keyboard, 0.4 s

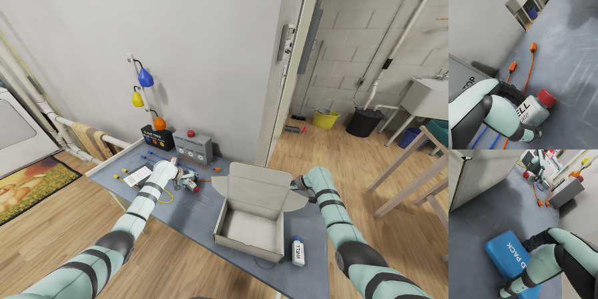R 277 630 423, 0 100 -1, -87 0 49, 72, tips 13 -2 106, 18 82 107, 3 83 105. L -176 622 489, 0 100 0, -67 0 -75, 46, tips 13 -11 105, 18 -69 106, 4 -70 105. Base. Camera 646, -1 63 78, 100 1 0

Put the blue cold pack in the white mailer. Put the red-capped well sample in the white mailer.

R> f1 x9 index 0 2 0 middle 0 -1 0 L> f1 x7 thumb 0 -5 0 index 0 5 1 middle 0 6 0
